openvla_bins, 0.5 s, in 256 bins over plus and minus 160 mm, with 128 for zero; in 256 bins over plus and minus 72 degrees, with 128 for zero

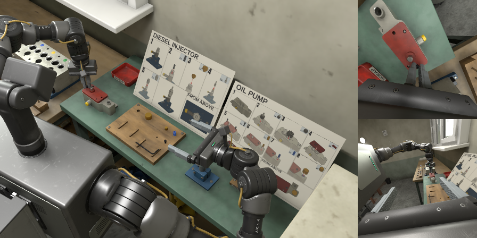R 14 51 1165, -81 -37 44, 57 -63 53, 110. L -396 -147 1647, 1 67 74, -100 4 -3, 8. Camera 1191, -1 -67 -74

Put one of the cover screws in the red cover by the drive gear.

128 128 128 128 128 128 255 128 128 128 129 170 174 1
